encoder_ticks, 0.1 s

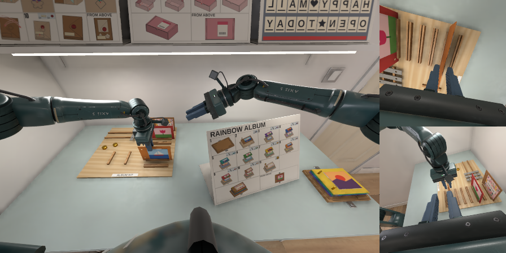R joints 96 32 -97 85 -32 48 -66, 502 32 300, -8 87 -48, 100 9 0, 20. L joints 98 42 -113 95 -89 70 -32, 497 214 119, 6 1 -100, -99 -9 -6, 16. Torso joints 439. Base. Head 4 39. Camera 115 6 558, 78 5 -63, 7 -100 0
3135,2412,945,3020,1686,2589,1301,20,3158,2527,764,3134,1034,2846,1679,16,439,0,0,2048,2092,2492

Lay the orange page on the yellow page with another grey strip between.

3136,2412,945,3020,1687,2589,1302,20,3150,2518,739,3124,1029,2815,1679,16,438,0,0,2048,2092,2490
